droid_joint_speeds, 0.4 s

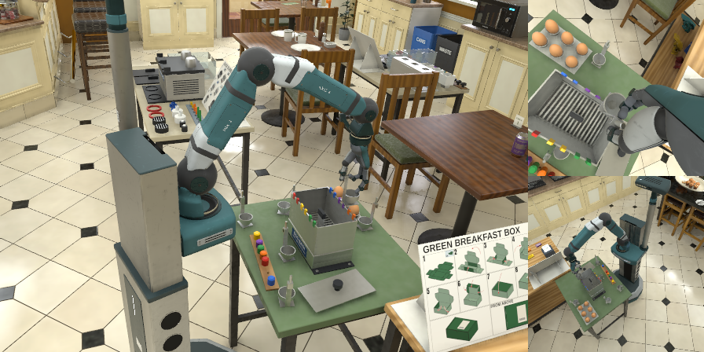R joints 19 22 97 61 5, 496 -135 307, -55 25 -80, 73 -33 -60, 28, tips 18 52 119, 23 71 98, 4 120 123. Torso joints 677. Base. Camera -440 -996 1033, 51 69 -51, 82 -57 5

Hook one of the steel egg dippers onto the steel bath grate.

[0.13, -0.49, 0.68, -0.18, -0.20, 0.86, 0.000, 0.000, 0.000, 0.000, 0.000, 0.000, 0.000, 0.000, 0.000, 0.000, 0.000, 0.000, 0.000]
